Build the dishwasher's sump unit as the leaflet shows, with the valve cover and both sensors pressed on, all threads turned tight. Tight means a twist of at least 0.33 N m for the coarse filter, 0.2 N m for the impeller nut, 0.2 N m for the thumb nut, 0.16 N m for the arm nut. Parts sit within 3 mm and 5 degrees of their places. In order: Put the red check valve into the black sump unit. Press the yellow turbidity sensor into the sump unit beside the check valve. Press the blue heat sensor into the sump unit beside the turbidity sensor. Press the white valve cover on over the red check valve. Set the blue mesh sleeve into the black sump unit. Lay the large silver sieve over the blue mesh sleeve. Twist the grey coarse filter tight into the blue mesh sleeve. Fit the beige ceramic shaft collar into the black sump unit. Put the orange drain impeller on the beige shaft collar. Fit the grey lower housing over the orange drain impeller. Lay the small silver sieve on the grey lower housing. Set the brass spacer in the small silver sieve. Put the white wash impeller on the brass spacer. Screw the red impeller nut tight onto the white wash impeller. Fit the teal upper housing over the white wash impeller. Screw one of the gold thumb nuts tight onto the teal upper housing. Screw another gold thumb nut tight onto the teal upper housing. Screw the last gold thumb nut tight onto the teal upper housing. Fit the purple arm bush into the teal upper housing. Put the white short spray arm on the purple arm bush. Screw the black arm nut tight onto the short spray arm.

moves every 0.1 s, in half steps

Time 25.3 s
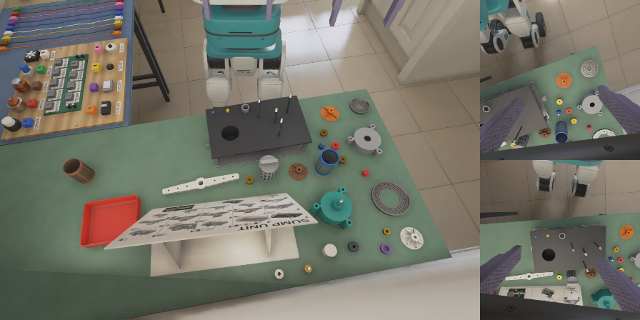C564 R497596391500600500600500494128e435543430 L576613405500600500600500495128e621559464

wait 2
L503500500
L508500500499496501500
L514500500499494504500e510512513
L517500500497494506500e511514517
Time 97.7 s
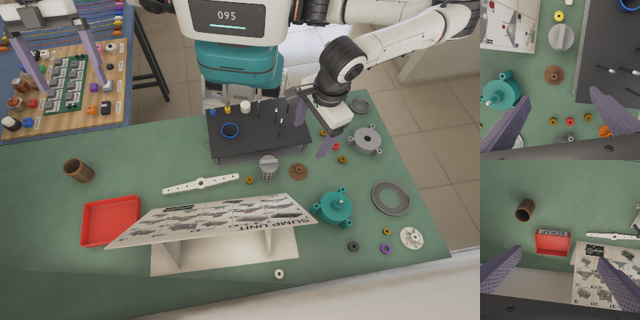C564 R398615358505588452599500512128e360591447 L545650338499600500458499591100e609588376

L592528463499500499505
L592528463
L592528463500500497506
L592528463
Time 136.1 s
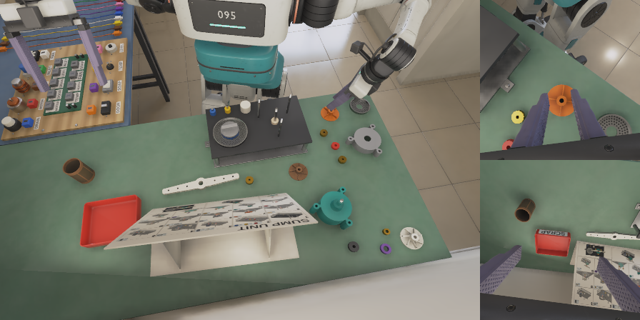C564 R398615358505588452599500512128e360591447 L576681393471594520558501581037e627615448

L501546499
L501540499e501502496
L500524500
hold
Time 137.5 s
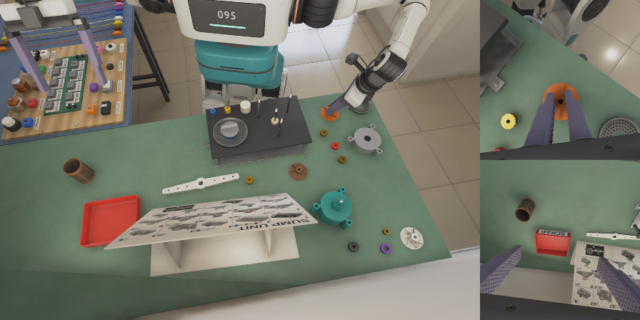C564 R398615358505588452599500512128e360591447 L576689393471594521558500581018e627615447

L477462486
L465444479500498500500
L458430474500496500500
L452420471501494501500
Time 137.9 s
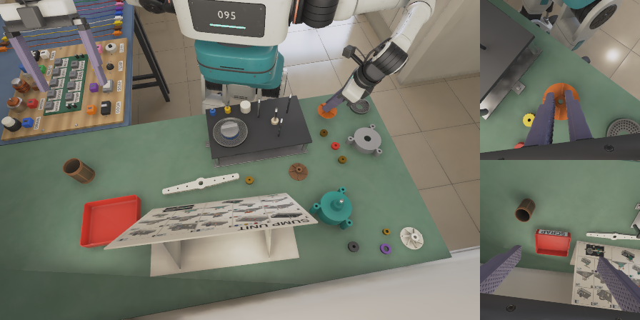C564 R398615358505588452599500511128e360591447 L569677389471594519556500583018e629615439

L448418470501494501500e511502422
L448416470501494501500e506498412
L448416470
L448416470501496501500
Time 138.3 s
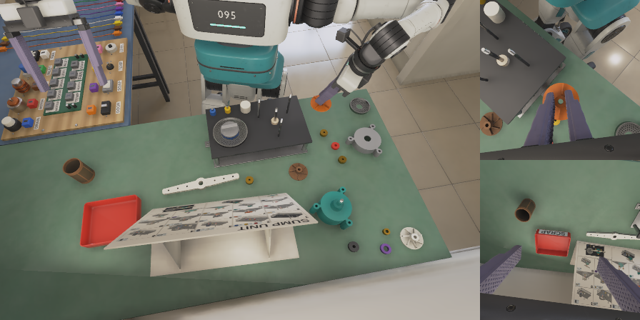C564 R398615358505588452599500511128e360591447 L558659382471594519553500585018e631614420

L447418468500494503500
L435428471500490503500
L421442474501486501500
L410458474500482500500
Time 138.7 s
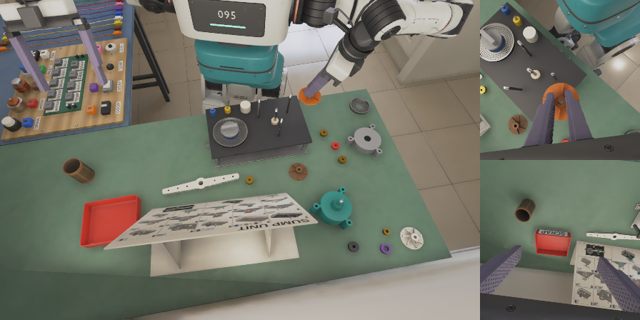C564 R398615358505588452599500511128e360591447 L544644376469594517547499588018e626607399

L405478478499482501500
L418514485500486503500e467478438
L436544490500488503500e475490460
L456548493
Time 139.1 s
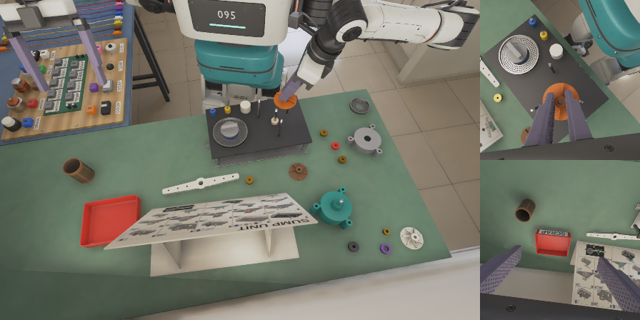C564 R398615358505588452599500511128e360591447 L527645373468594513537499593018e618602383

L473536496499496501500
L487520498
hold
L500502500
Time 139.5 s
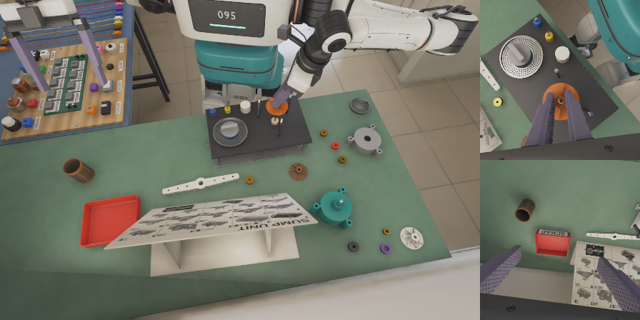C564 R398615358505588452599500512128e360591447 L523650372467594512535500594018e617602381

hold
hold
L500504500
L499506499
L500508497
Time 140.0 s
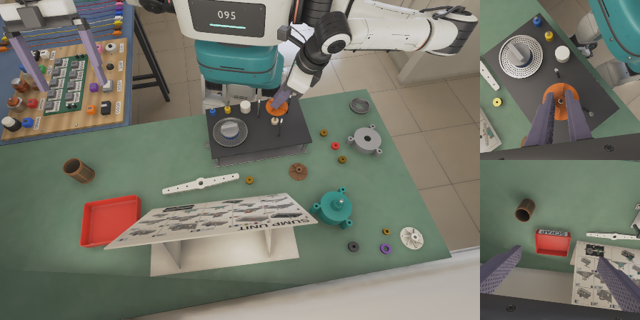C564 R398615358505588452599500512128e360591447 L523651372467594512535500594018e617603380

L501510499
L500512500
L499512501500498500500
L500512500
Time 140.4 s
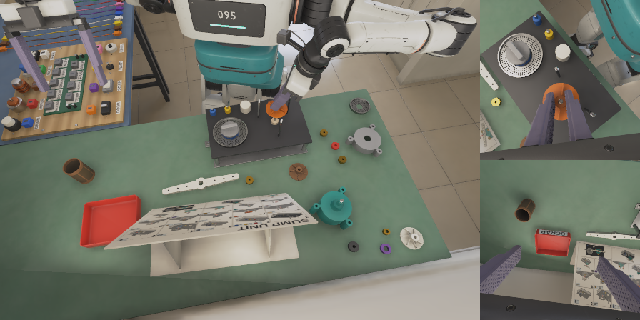C564 R398615358505588452599500512128e360591447 L523653372467594512535500594018e617603381

L500512500500500500500
L501510501
L500510500
L500508497
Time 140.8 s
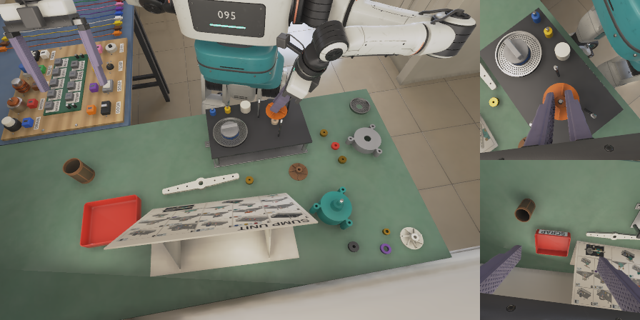C564 R398615358505588452599500512128e360591447 L523656372467594512535500594018e617604381

hold
L501500499
L503500500
L501500501
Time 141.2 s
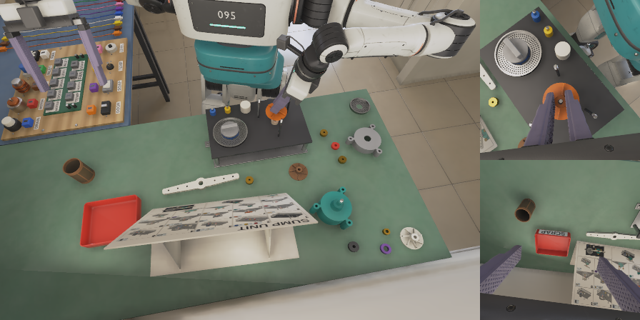C564 R398615358505588452599500512128e360591447 L523656372467594512535500594018e617605381

hold
L499502501
hold
L497502500
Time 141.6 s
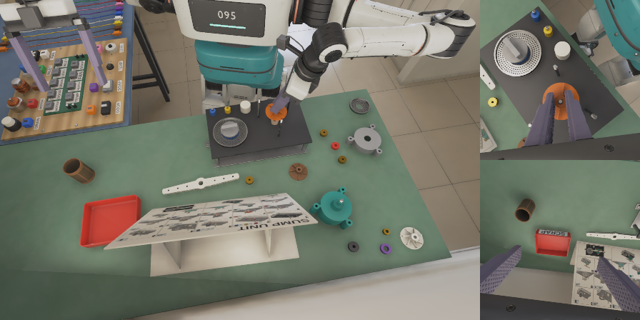C564 R398615358505588452599500512128e360591447 L523657372467594512535500594018e617605381

hold
L500502500
L501502499
hold
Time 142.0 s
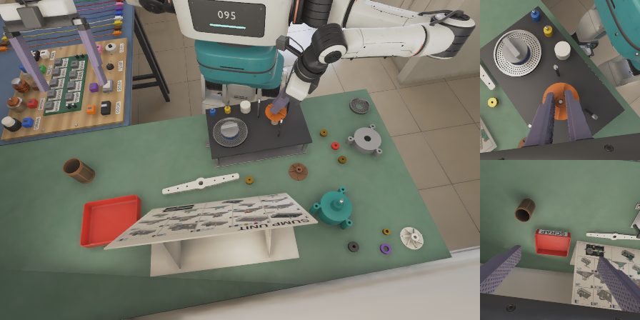C564 R398615358505588452599500512128e360591447 L523657372467594512535500594018e617605381

hold
hold
L500510500
L500520500
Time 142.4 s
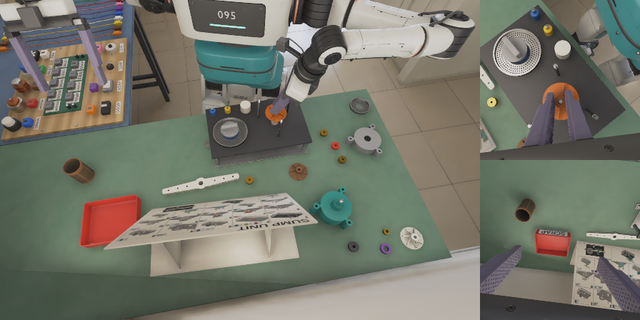C564 R398615358505588452599500512128e360591447 L523659372467594512535500594018e617605381

L500528500
L500532500
L500532500
L500528500
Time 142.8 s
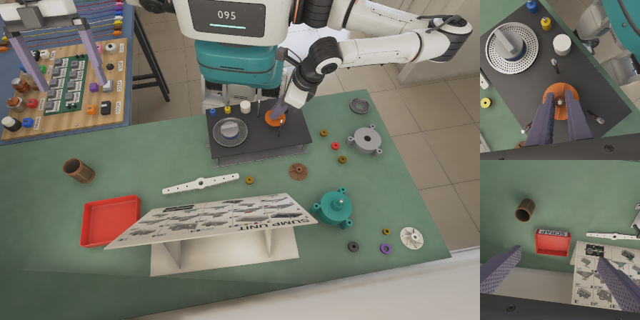C564 R398615358505588452599500512128e360591447 L523665372467594512535500594018e618607381

L500522500
L500516500
L500508500
hold
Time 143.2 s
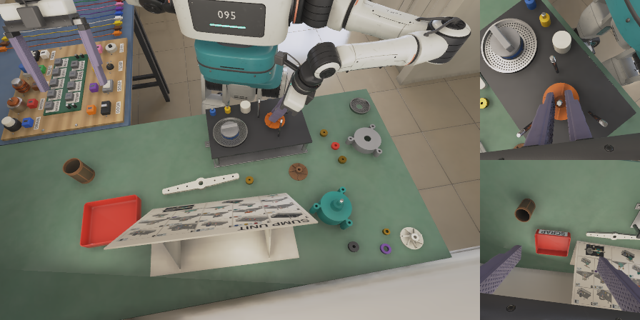C564 R398615358505588452599500512128e360591447 L523668372467594512535500594018e618609381

hold
L500500500
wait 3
L500500500500500500512
hold
hold
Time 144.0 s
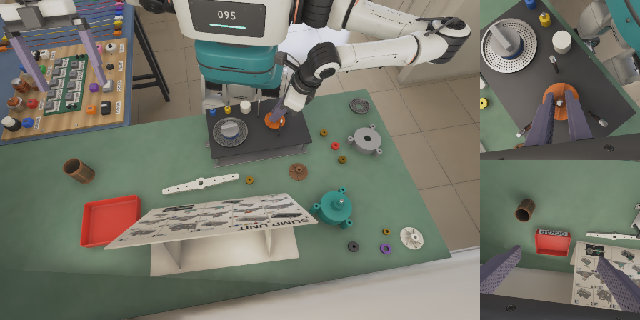C564 R398615358505588452599500511128e360591447 L523668372467594512535500594028e618609381

hold
hold
hold
L500480500
L500456500
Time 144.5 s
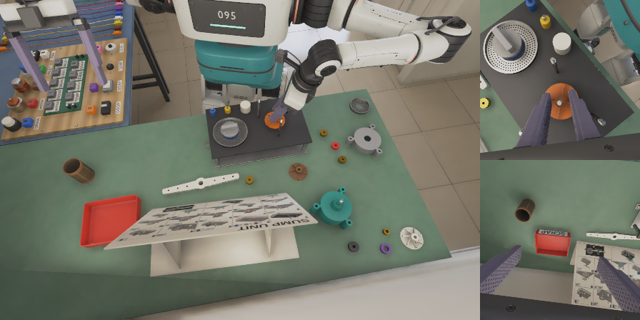C564 R398615358505588452599500512128e360591447 L523665372467594512535500594030e618608381

L501432499
L504416499500500500506
L523414497500498497500
L548426495499494493517
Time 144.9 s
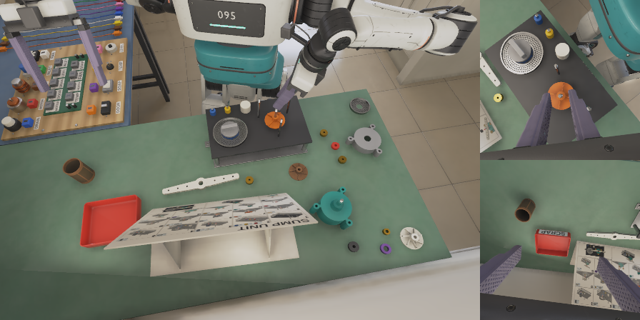C564 R398615358505588452599500512128e360591447 L526647371468594511533500594036e618603382

L575464491497490491500
L592506488497488489511
L599534487497488486500
L598542485497488486510
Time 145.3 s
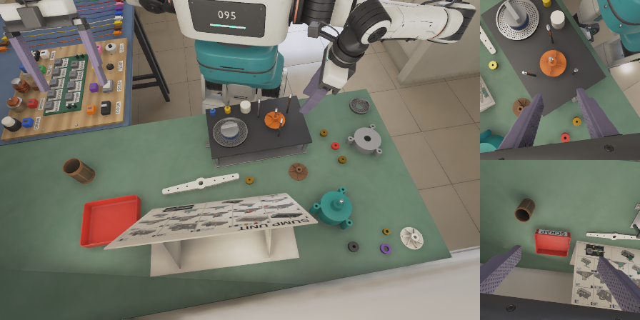C564 R398615358505588452599500512128e360591447 L546649369475597506525500597066e625607395

L596546487497486486500
L598546488497486486510
L598544488497488486500
Re500500500 L596544487497488486510e509520567
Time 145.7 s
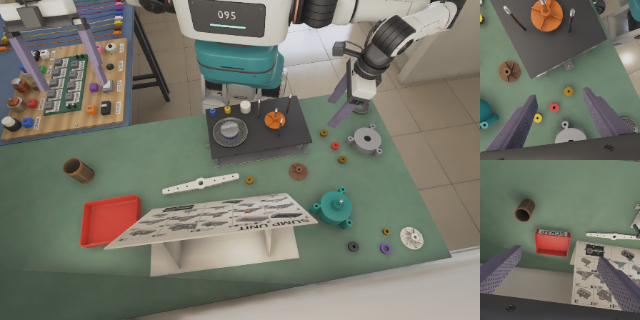C564 R398615358505588452599500512128e360591447 L567659366484599503515500599086e630611413

L596544487499488487500
L598544485499488487510
L598544488499488484500
L593544489499488484507
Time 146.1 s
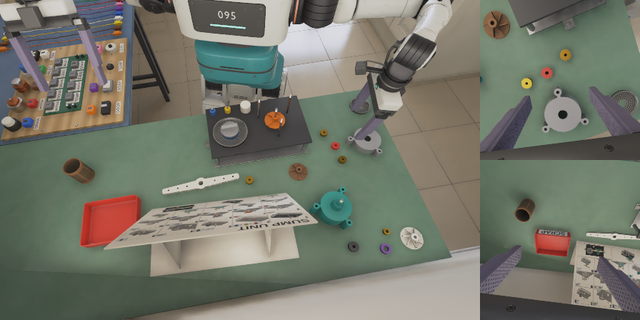C564 R398615358505588452599500512128e360591447 L589668363493600501506500600104e631614425

L585548489499488487500e497506531
L572548491499490490500
L547542493499494493500
L524536496500496494500
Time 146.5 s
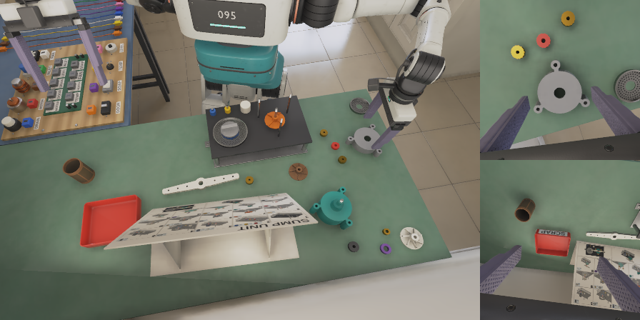C564 R398615358505588452599500512128e360591447 L602678361499600500500500600104e630615431

L509520497
L501506499499500499503
hold
hold
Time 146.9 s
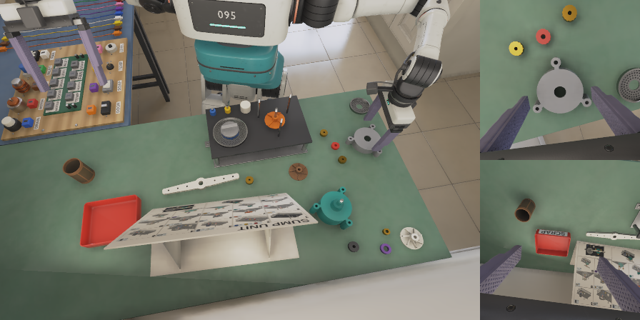C564 R398615358505588452599500512128e360591447 L602680361500600500499500600105e630614431

hold
hold
hold
L499516501
L499534501500502500500
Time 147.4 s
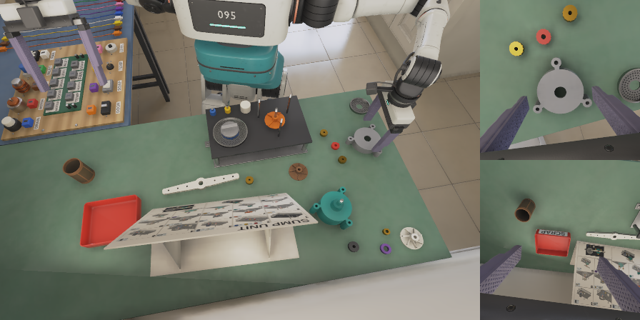C564 R398615358505588452599500512128e360591447 L602681361500600500499500600107e630614431

L499542501
L500542500
L500538500
L500530500
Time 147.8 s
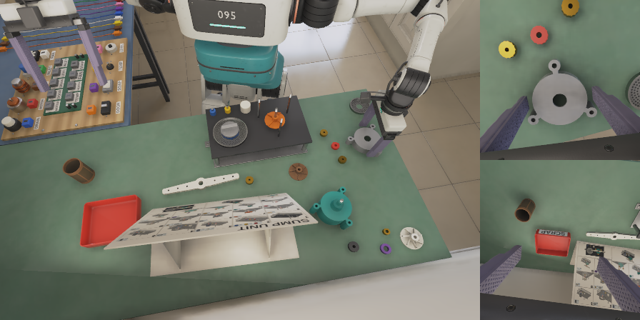C564 R398615358505588452599500512128e360591447 L602690361500600500500500600107e630613430

L500516500
L500506500
hold
L500500500500500500468
hold
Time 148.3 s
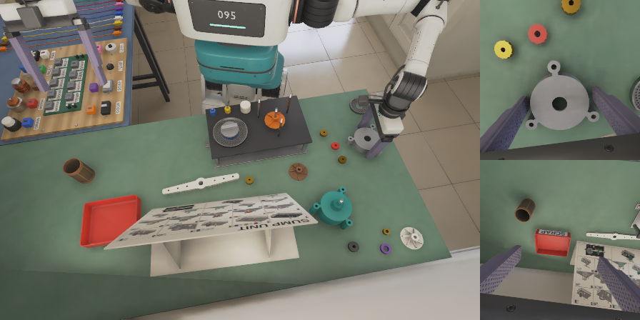C564 R398615358505588452599500512128e360591447 L602693361500600500500500600107e630613430

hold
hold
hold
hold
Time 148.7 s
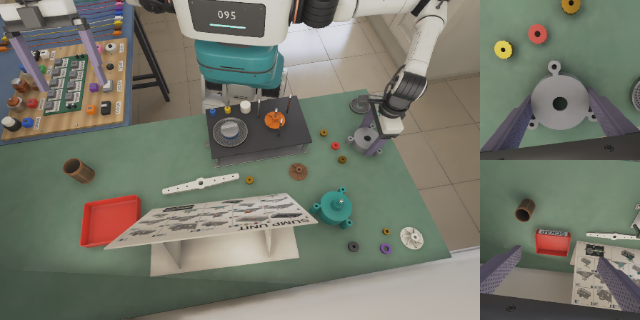C564 R398615358505588452599500512128e360591447 L602693361500600500500500600086e630613430

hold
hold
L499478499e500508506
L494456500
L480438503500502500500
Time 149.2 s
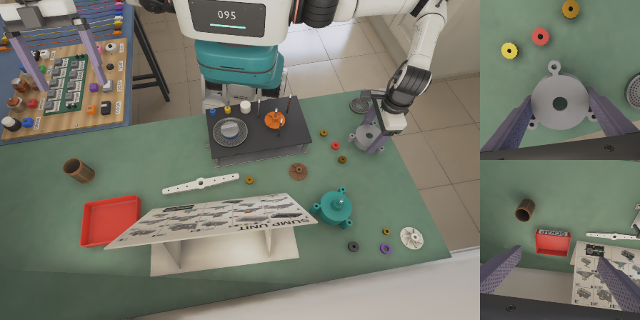C564 R398615358505588452599500512128e360591447 L601686361500600500500500600087e630614431

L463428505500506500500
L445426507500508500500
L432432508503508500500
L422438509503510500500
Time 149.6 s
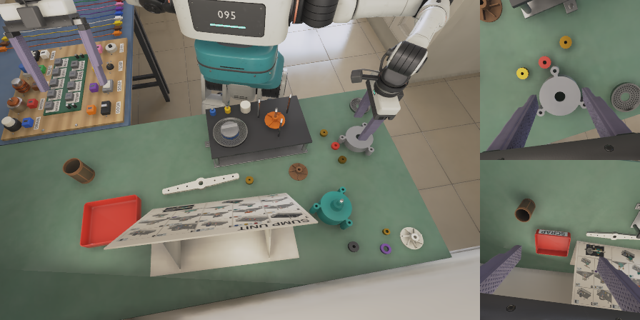C564 R398615358505588452599500511128e360591447 L588670363501600500506500600075e631614426

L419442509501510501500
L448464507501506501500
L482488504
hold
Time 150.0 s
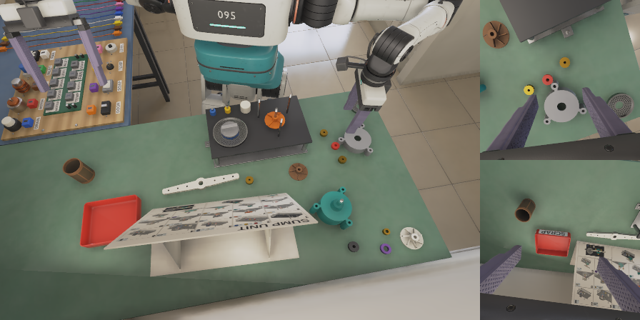C564 R398615358505588452599500512128e360591447 L579664364500600500510500599075e630612417

hold
L500500500500500500535
hold
hold
hold
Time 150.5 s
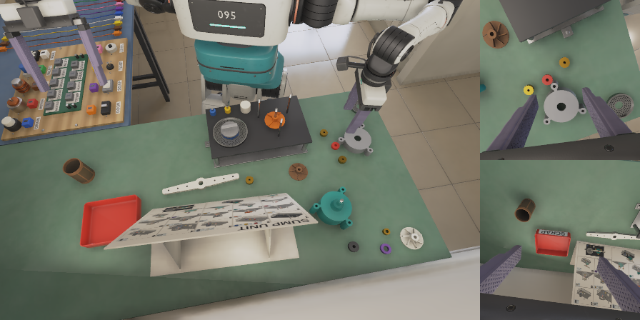C564 R398615358505588452599500512128e360591447 L579664365500600500510500599081e630612417

hold
hold
hold
hold
L514510497500496500500
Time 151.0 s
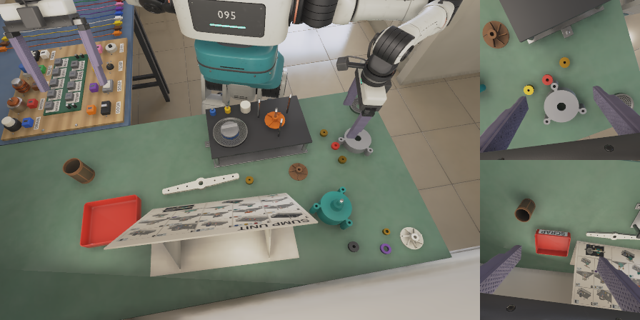C564 R398615358505588452599500512128e360591447 L579664365500600500510500599110e630612417

L528520495500490500497
L541532493500486500500
L551540492500484500500
L550544490500484500500
